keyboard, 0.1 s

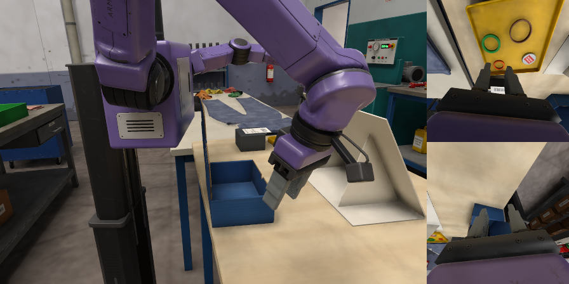R 111 239 422, -23 93 30, -78 0 -62, 44. L 386 271 1204, -23 97 1, -4 0 -100, 32. Base. Camera 413, -1 31 95, 100 4 0

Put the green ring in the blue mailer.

L> f16
